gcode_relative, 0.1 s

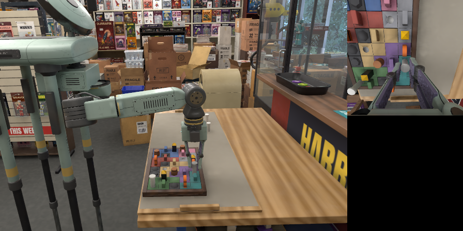R 636 -308 76, 2 0 -100, 100 -1 2, 19. Base. Camera 565 -1132 550, 0 94 -34, 100 -1 -2

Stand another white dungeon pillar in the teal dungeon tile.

G91 G1 X-0.2 Y-0.1 Z-1.6 A0.0 B0.0 C0.0 S10.3
